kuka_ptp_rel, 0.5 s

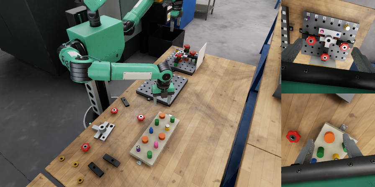R joints 108 21 -111 77 -70 80 -86, 679 -98 112, -1 0 -100, 67 74 0, 64. L joints 12 114 10 117 122 -97 39, 387 454 285, 0 -1 -100, -18 98 0, 110. Torso joints 568. Base. Camera 1070 -684 824, -50 54 -67, 75 66 -4

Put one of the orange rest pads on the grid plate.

R: PTP_REL {A1 -2.64, A2 0.59, A3 -2.29, A4 -2.44, A5 -1.13, A6 -3.05, A7 -0.78}
L: PTP_REL {A1 0.08, A2 -0.04, A3 -0.05, A4 0.05, A5 -0.02, A6 -0.02, A7 0.03}
